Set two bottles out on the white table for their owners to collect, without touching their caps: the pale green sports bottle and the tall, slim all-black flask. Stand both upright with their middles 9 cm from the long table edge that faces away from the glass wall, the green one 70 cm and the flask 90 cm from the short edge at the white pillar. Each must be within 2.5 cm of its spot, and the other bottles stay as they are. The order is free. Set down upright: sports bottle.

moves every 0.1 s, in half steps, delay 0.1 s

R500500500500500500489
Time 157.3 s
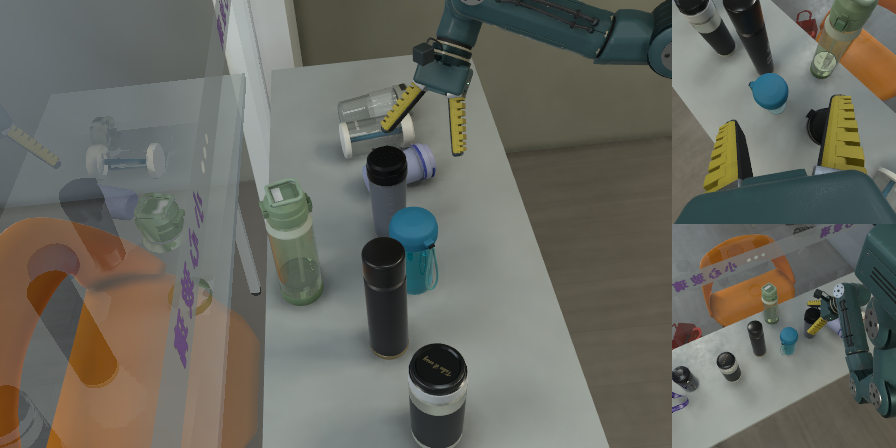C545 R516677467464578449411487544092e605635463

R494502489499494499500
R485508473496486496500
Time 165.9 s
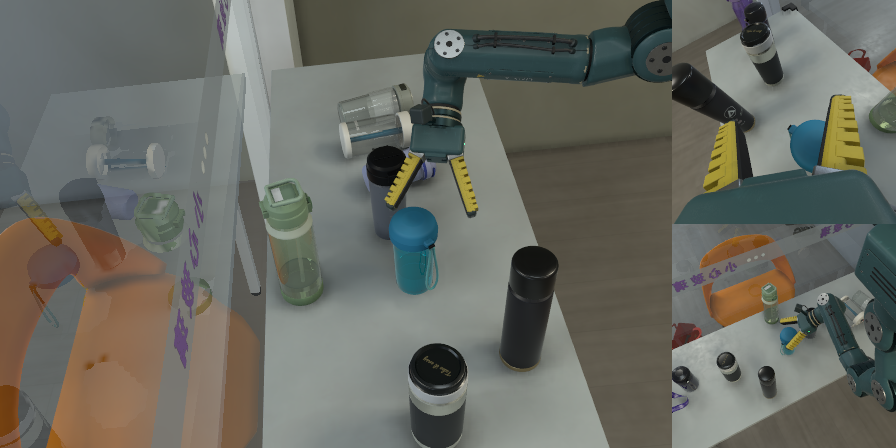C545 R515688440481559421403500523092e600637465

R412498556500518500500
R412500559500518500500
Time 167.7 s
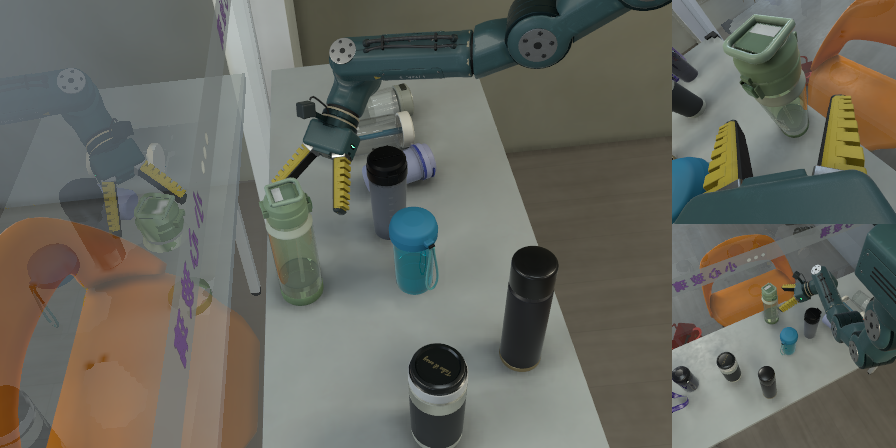C545 R468697456458557429414500551092e559634474

R472536455
R478528466
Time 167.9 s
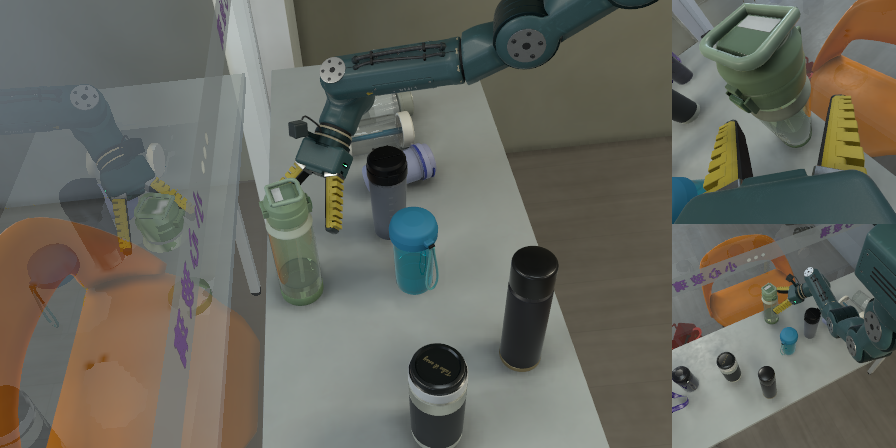C545 R464701450458557429414500551092e554633473

R485520476
R493510487
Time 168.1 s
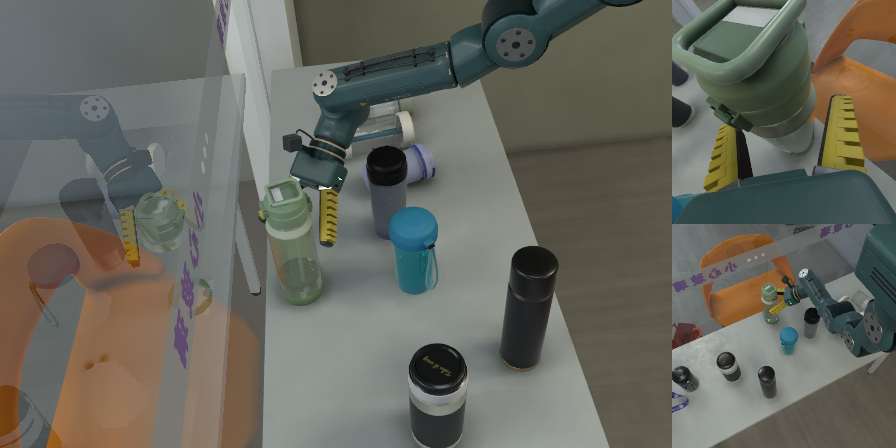C545 R462704447458557429414500551092e550631472

hold
hold
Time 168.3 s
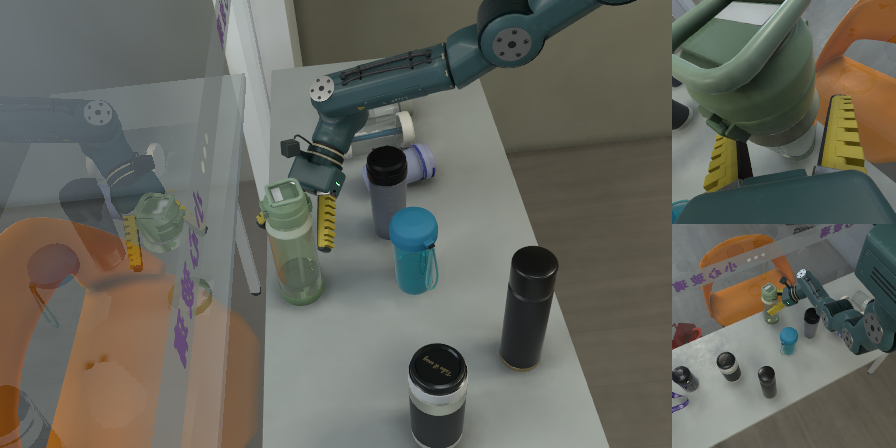C545 R461705445458557429414500551092e548631471

hold
R499500501500500500460
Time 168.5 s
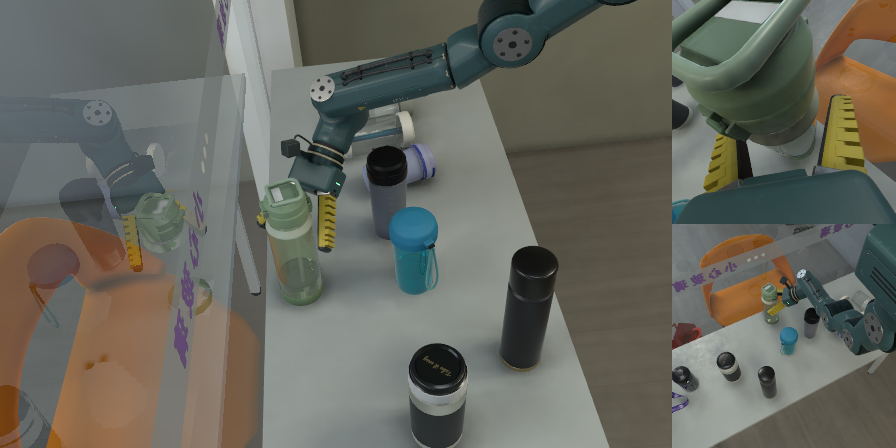C545 R461705446458557430414500551092e548631471

R500500500500500500460
R500500500500500500461
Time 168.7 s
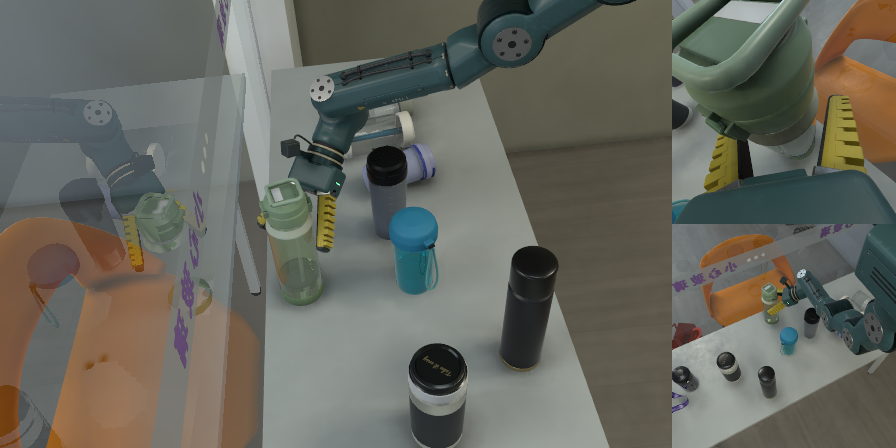C545 R461705446458557430414500551085e548631471

hold
hold
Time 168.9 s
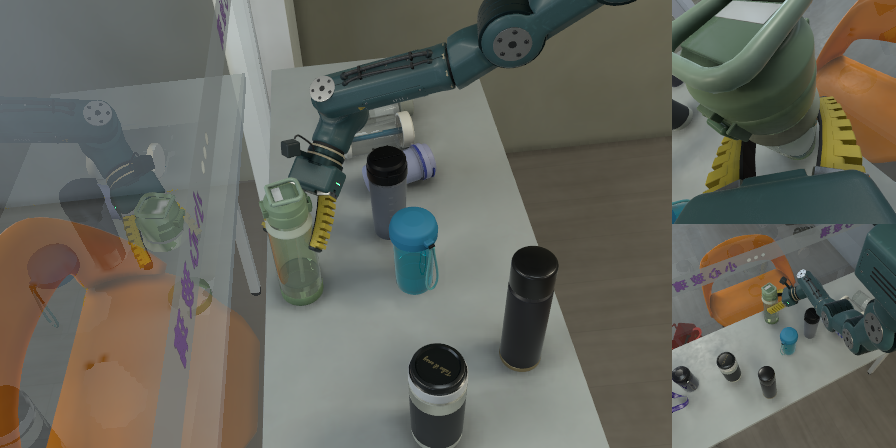C545 R461705446458557430414500551071e548631471

hold
hold
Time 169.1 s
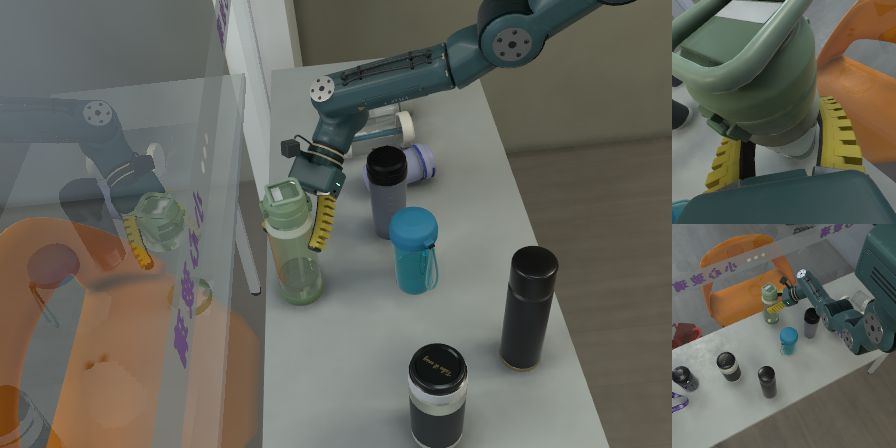C545 R461705446458557430414500551071e548631471

hold
R501484501
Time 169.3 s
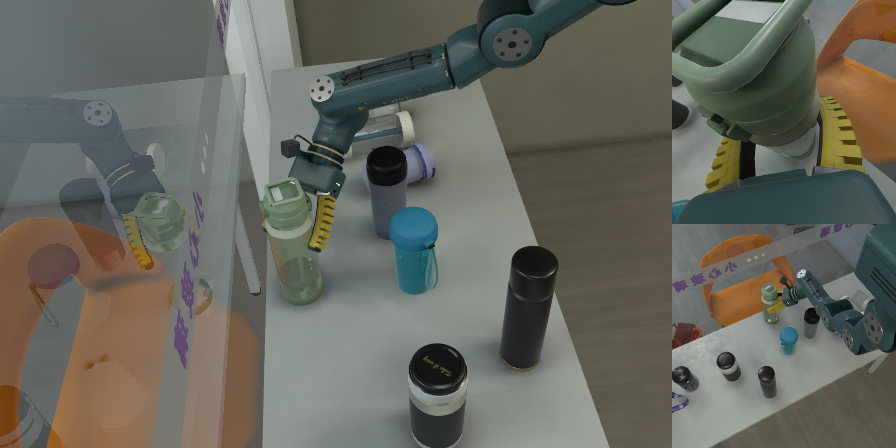C545 R461705446458557430414500551071e548631471

R501468501
R497456500
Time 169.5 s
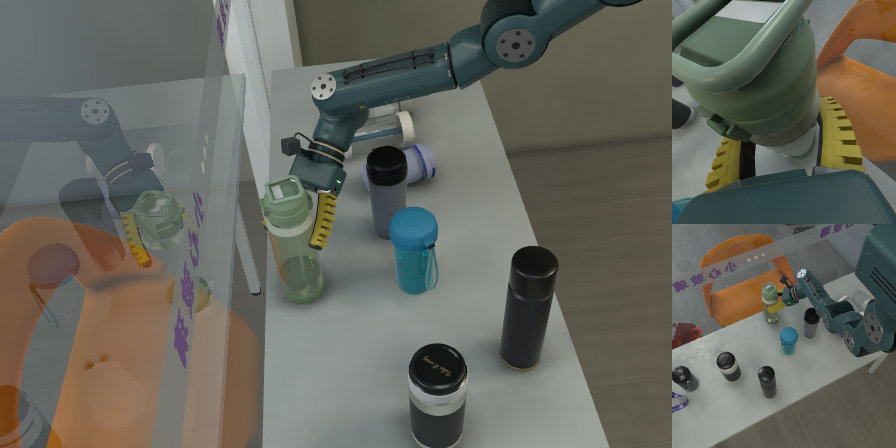C545 R462703446458558430414500551071e550631471

R496456499
R497472500
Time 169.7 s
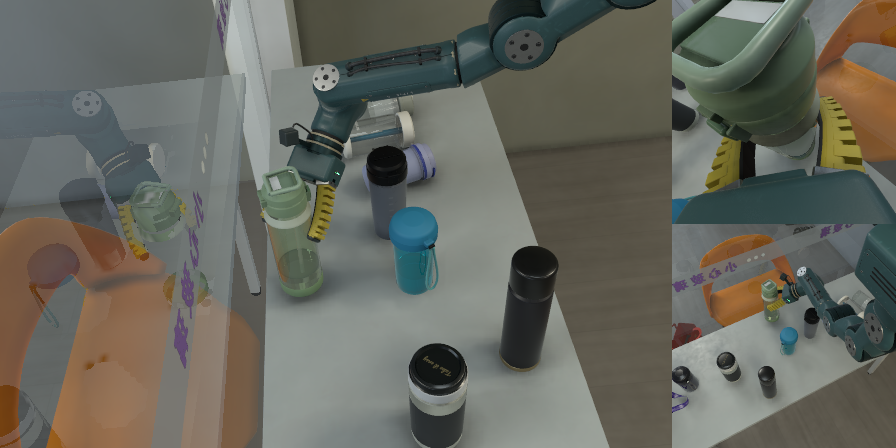C545 R462698446458558430414500551071e552632471

R500490500
hold
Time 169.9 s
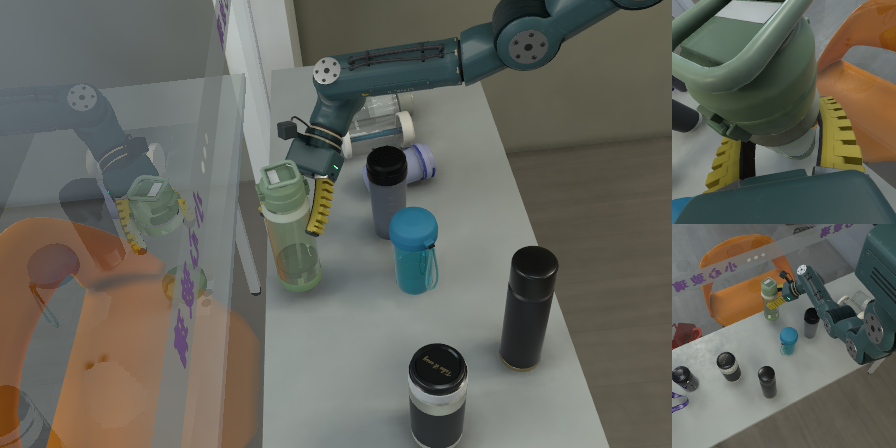C545 R462696446458558430414500551071e554632470

hold
R519486482500498500500
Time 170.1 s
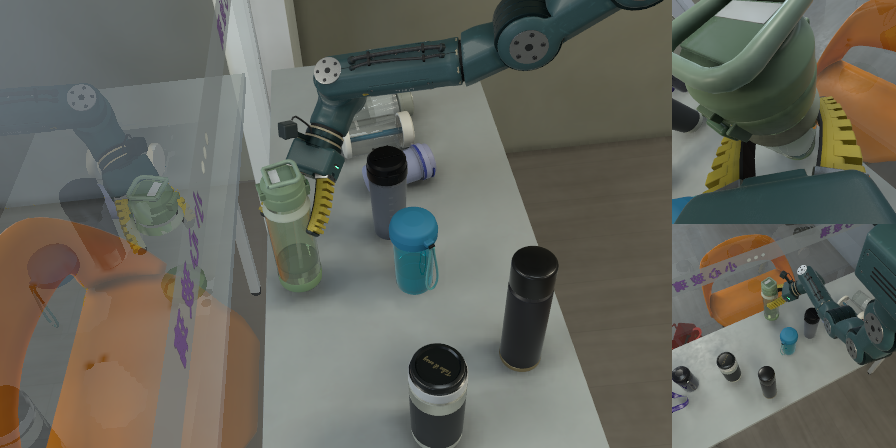C545 R462696446458557430414500551071e554632470

R540474464
R561468448500496500500
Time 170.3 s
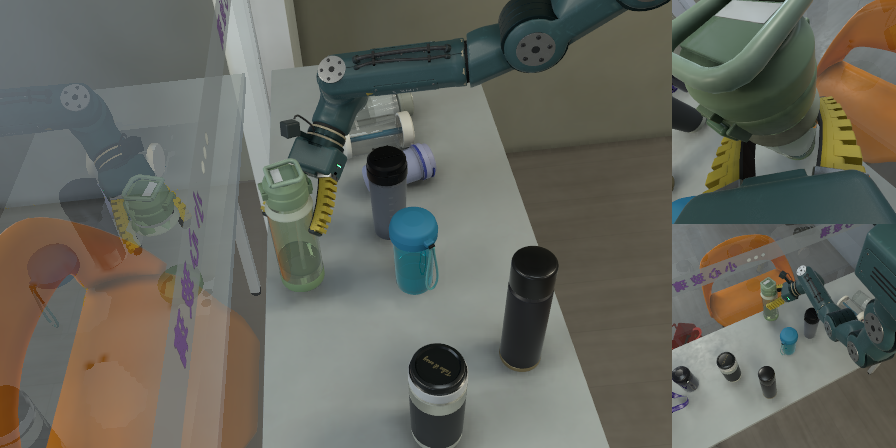C545 R464694443459558430414500550071e556633470

R571460444499494501500
R577456441497492500500
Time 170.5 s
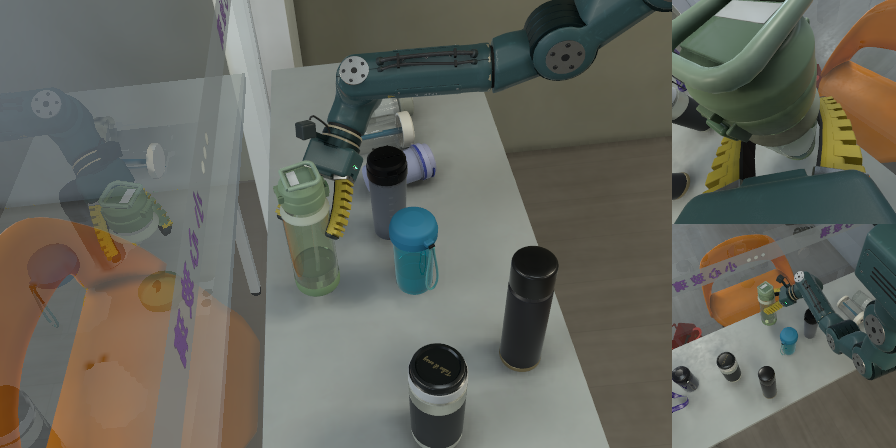C545 R472690437460558429413499549071e565635467

R580458441497492500500
R581458445497490500500
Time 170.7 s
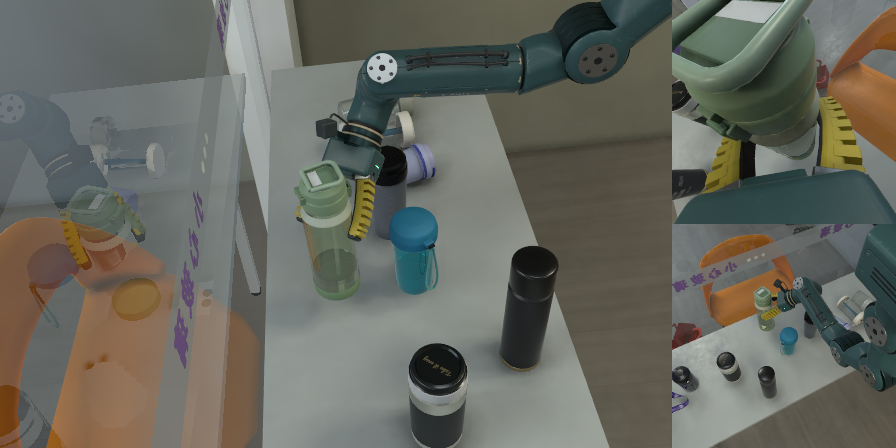C545 R481686431462558428412500547071e575636466

R585460450497490500500
R588462455499490501500
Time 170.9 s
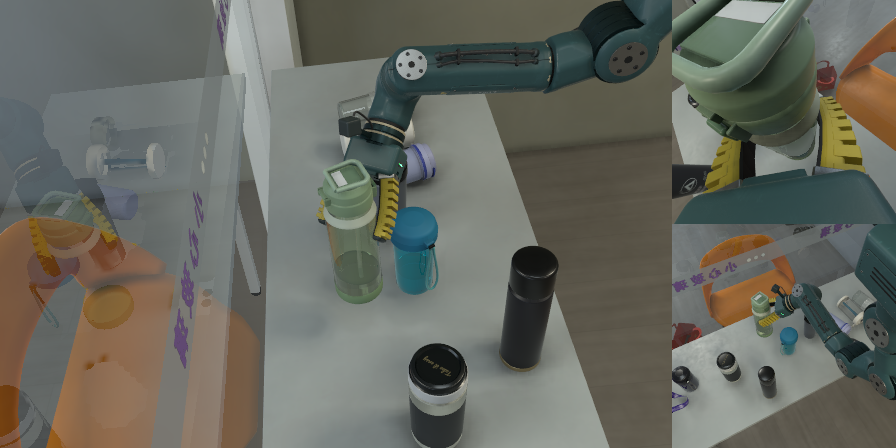C545 R490681425464558427410500544071e584636465

R592464460499488501500
R596468470497488500500
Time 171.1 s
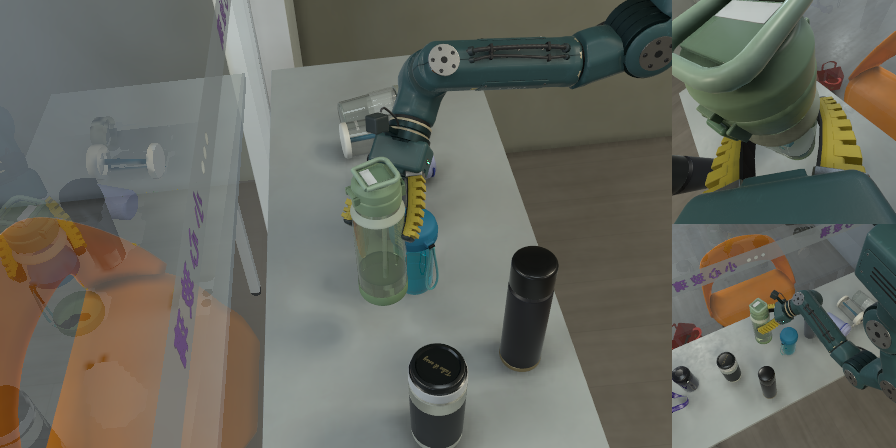C545 R500677421466558426409499541071e593635466

R599474484497486500500
R602486504499486499500
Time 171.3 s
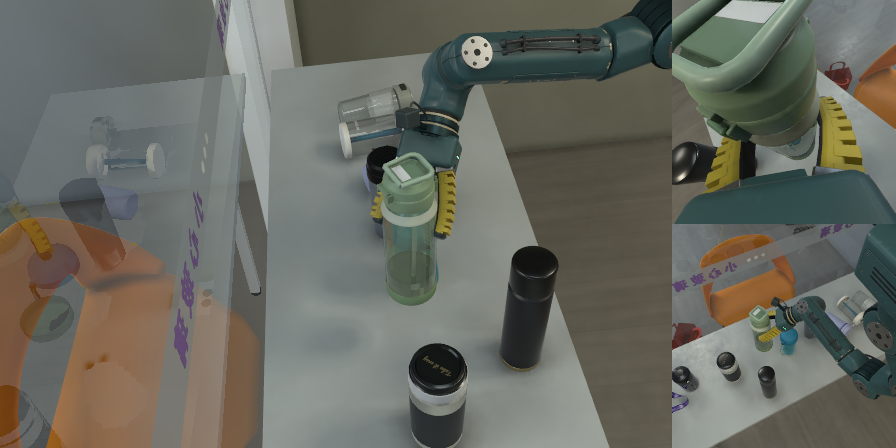C545 R511673418469558424407500537071e602634468

R599496523499488499500
R592512545499490499500
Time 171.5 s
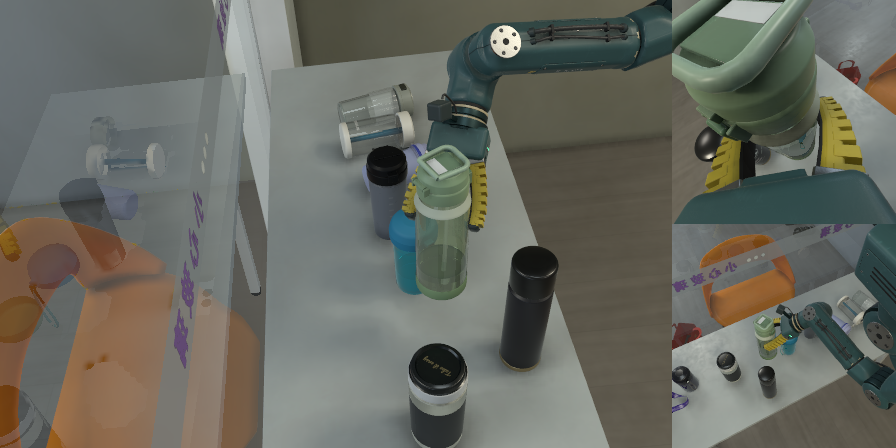C545 R523672419473558423406500533071e611631470

R580526561500492500500
R567538571
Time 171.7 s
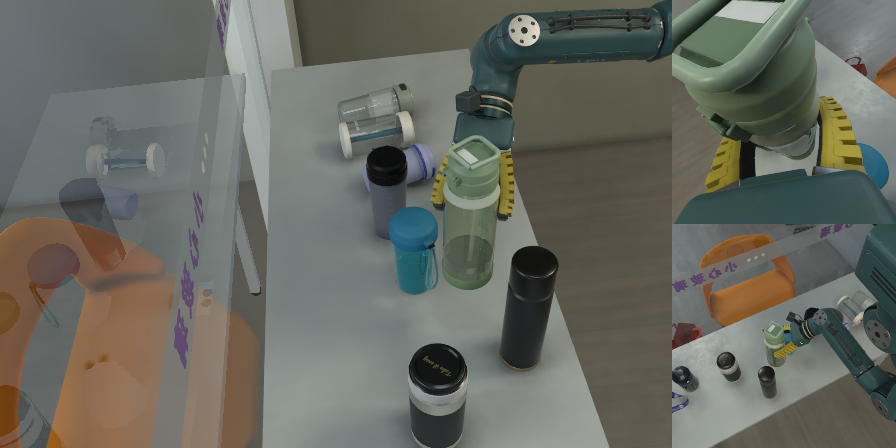C545 R532674425476558422405500530071e620629470

R555548575499500499500
R542558577499506499500
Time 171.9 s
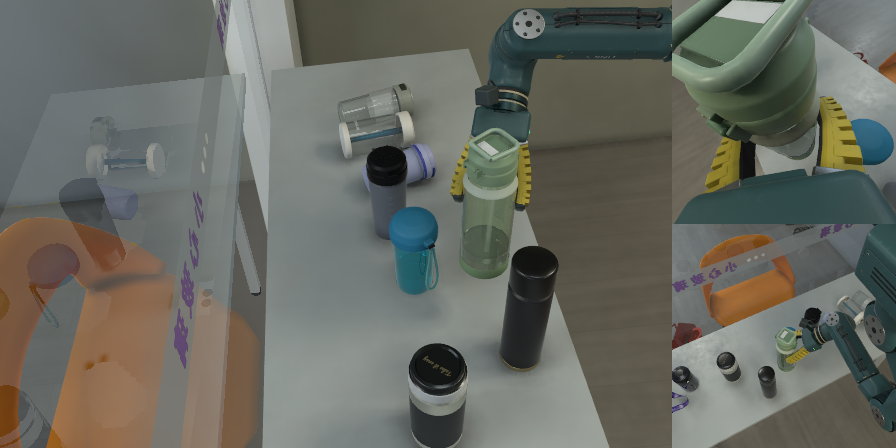C545 R539678434476558422404500529071e625627465

R533566577500508500500
R526572575500510500500
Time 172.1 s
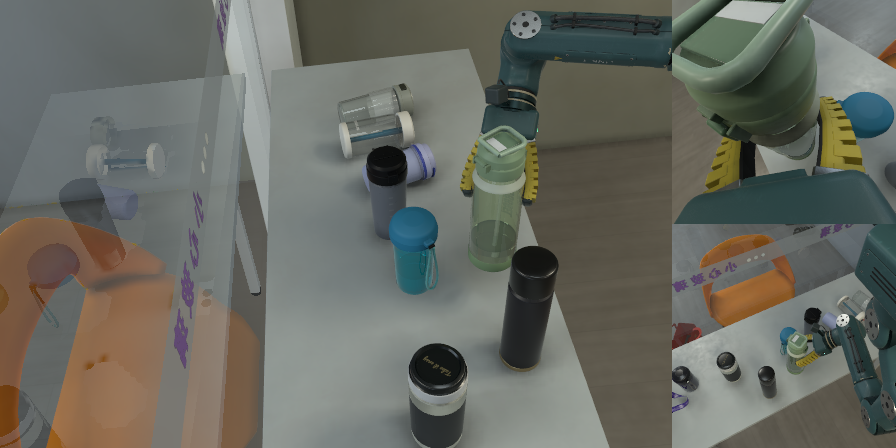C545 R543685442473557422405500532071e625628458

R518574569501510499500
R511570551501508499500
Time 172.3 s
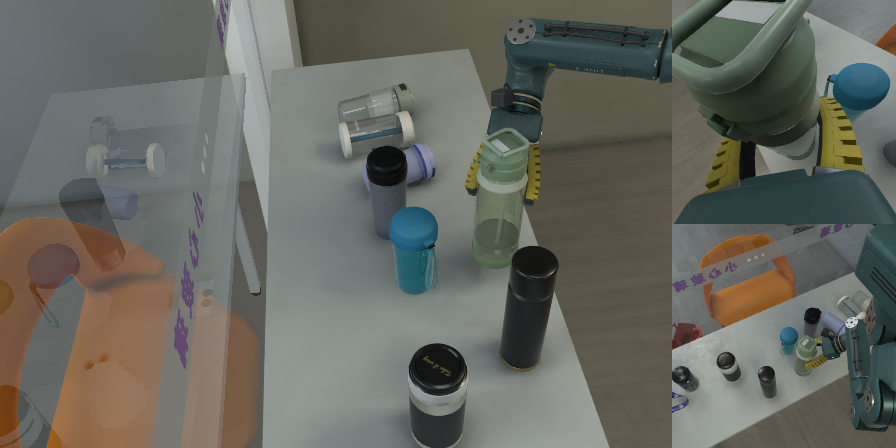C545 R546693450470557423407500536071e621631452

R507562533
R504546516501502499500
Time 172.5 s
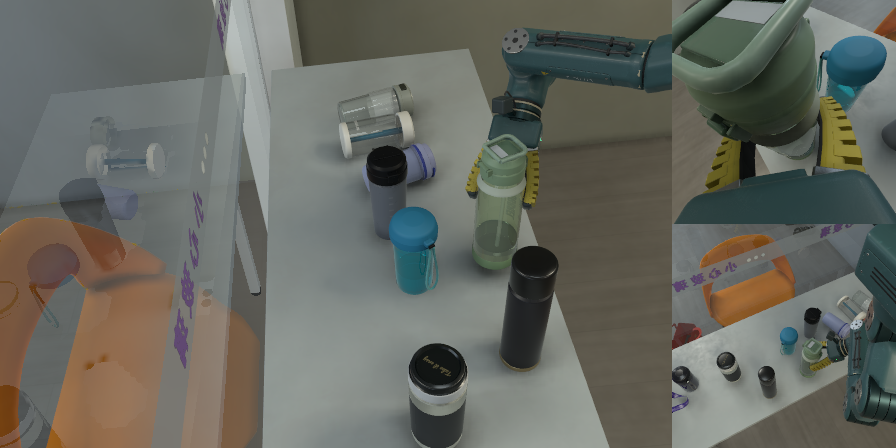C545 R547700455468557424408500538071e615633451

R501528504
hold
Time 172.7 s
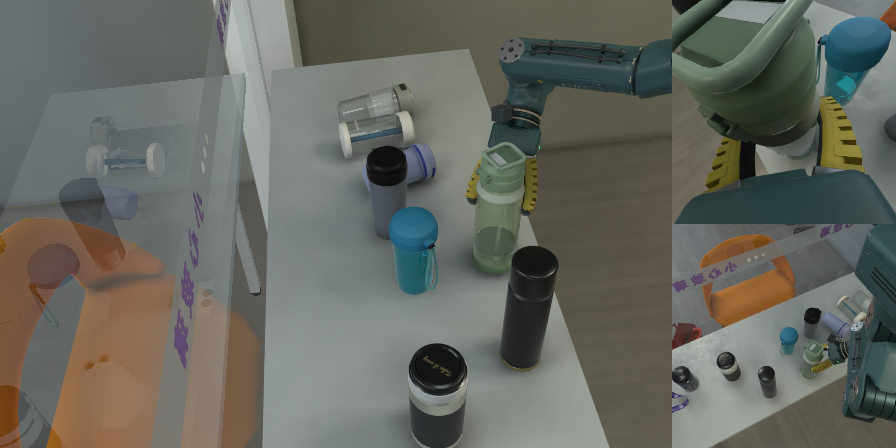C545 R547704456468557424408500539071e613635452

R500502500
hold
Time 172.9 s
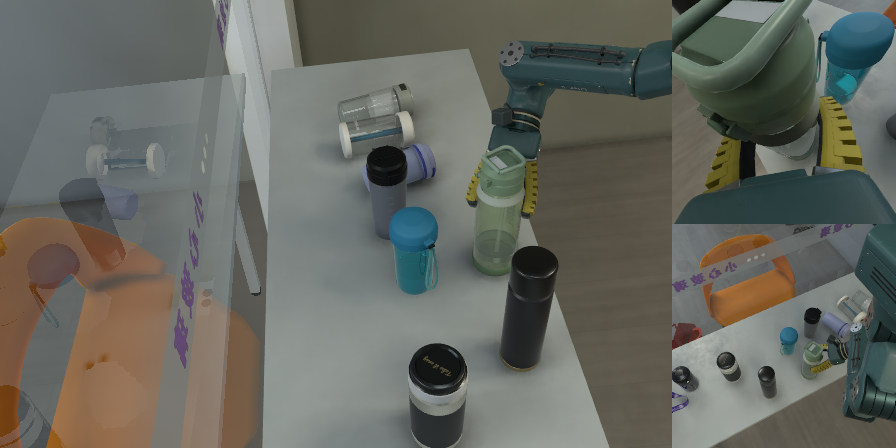C545 R547705456468557424408500539071e612636452

hold
R500498500
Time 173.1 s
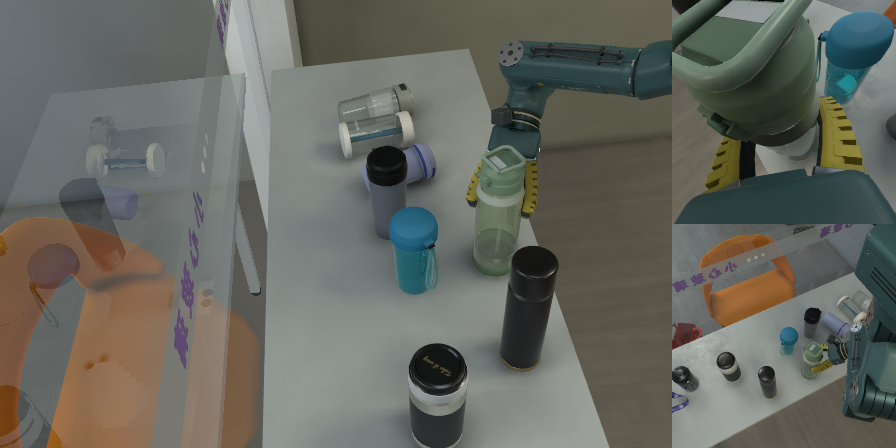C545 R547705456468557424408500539071e612636452

hold
hold
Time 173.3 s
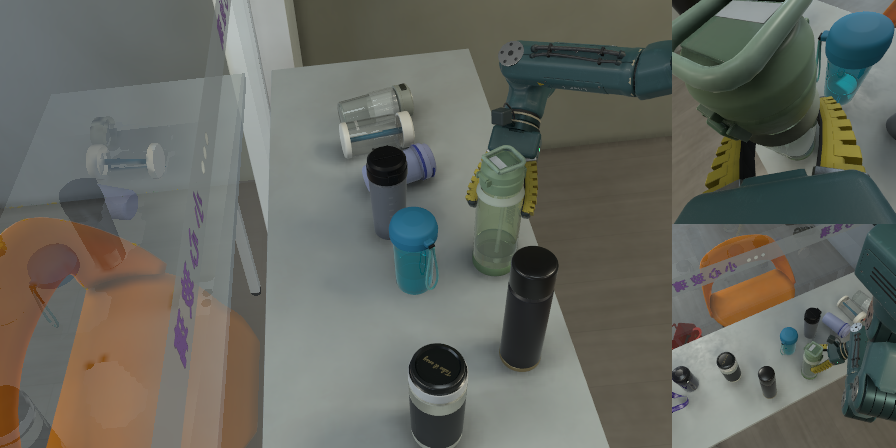C545 R547705456468557425408500539071e612636452

hold
R500500500500500500518
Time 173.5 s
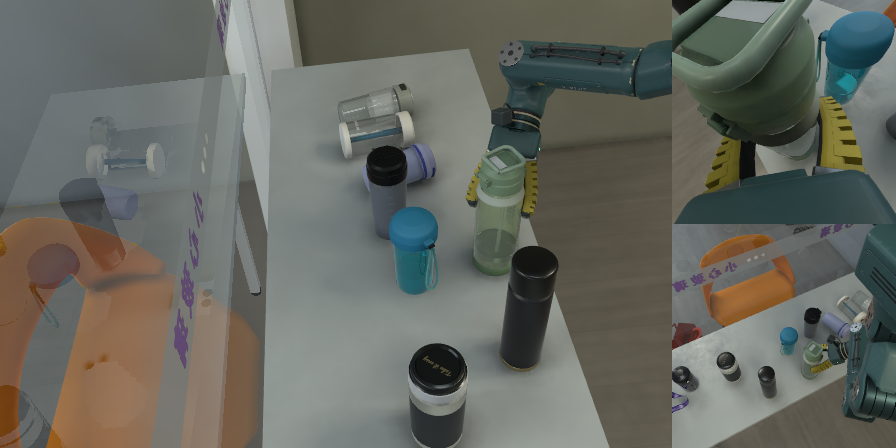C545 R547705456468558425408500539071e613636452

hold
hold
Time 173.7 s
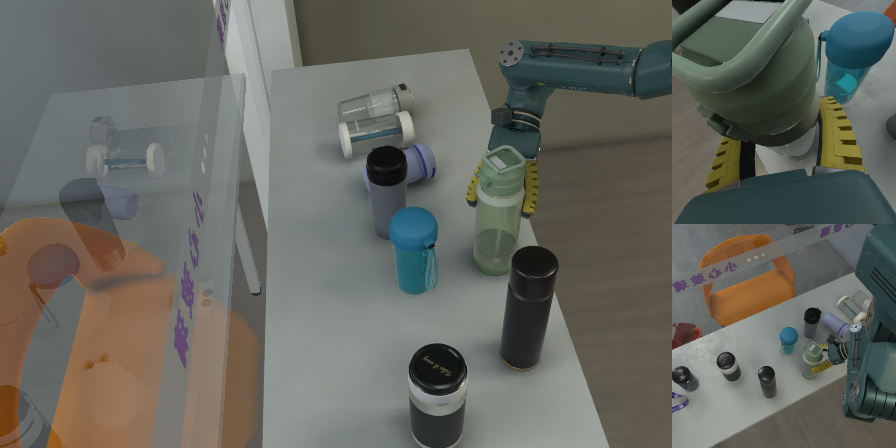C545 R547705456468558425408500539076e613636452

hold
hold
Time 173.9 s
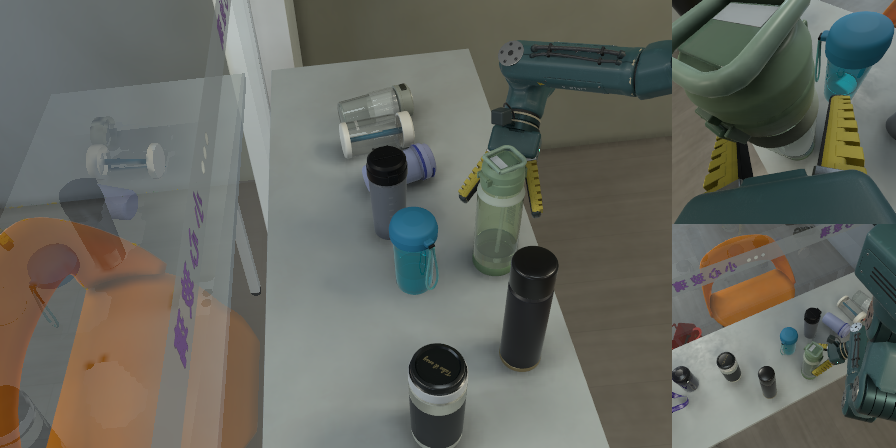C545 R547705456468558425408500539092e613636452

hold
hold
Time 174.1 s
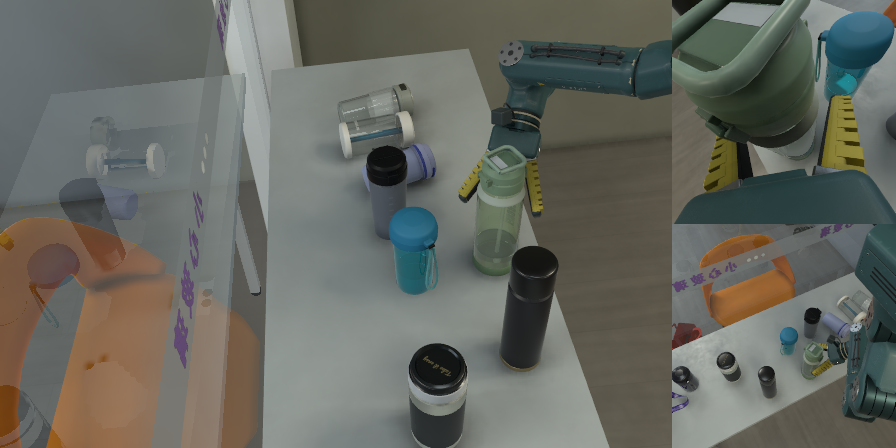C545 R547705456468558425408500539092e613636452

hold
R508486520
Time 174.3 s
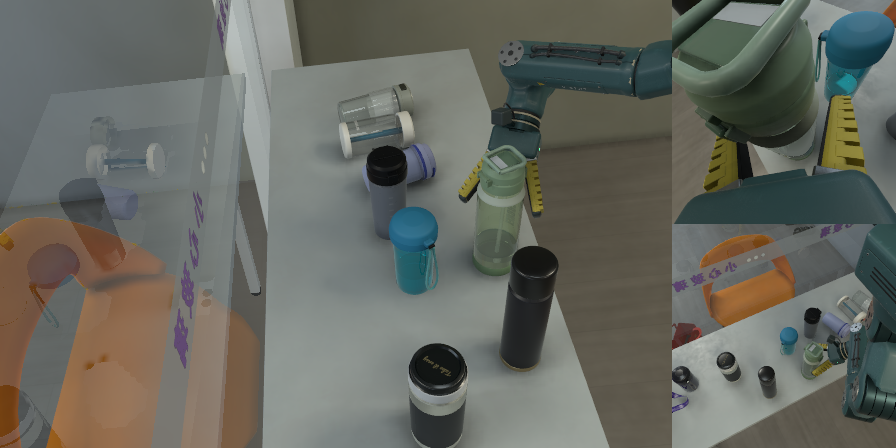C545 R547705456468558425408500539092e613636452

R518472541
R525458560
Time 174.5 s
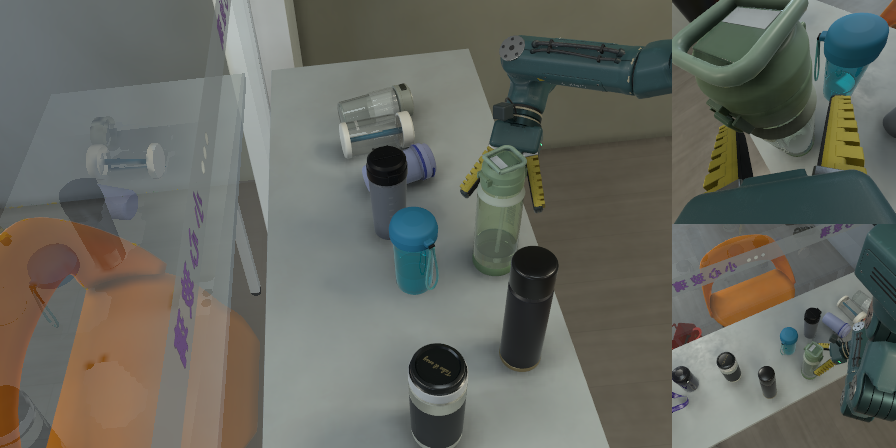C545 R548703459468558425408500539092e612635451

R528450565
R524456558
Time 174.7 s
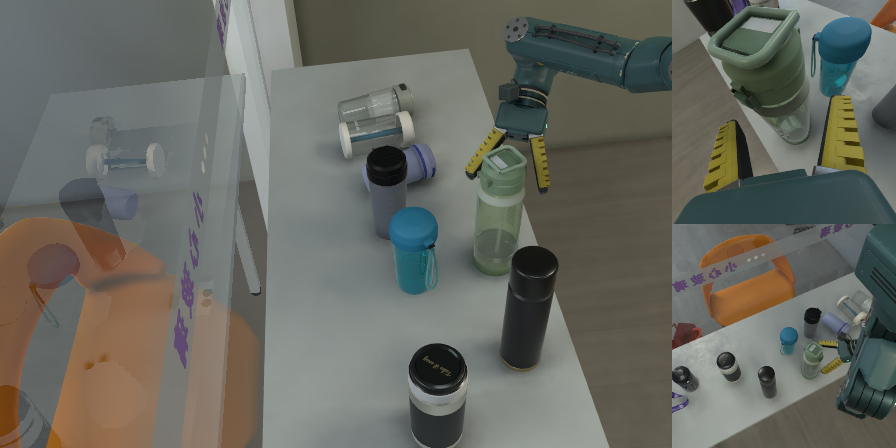C545 R551698466468558425408499539092e609635450

R519468545
R515472538
